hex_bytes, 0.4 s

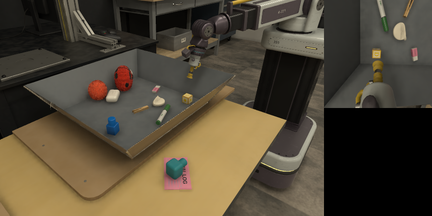R 112 397 897, -22 97 -13, -91 -16 37, 40. Camera 519, 0 52 85, 100 1 0

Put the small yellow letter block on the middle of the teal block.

7367EC94B835796825000
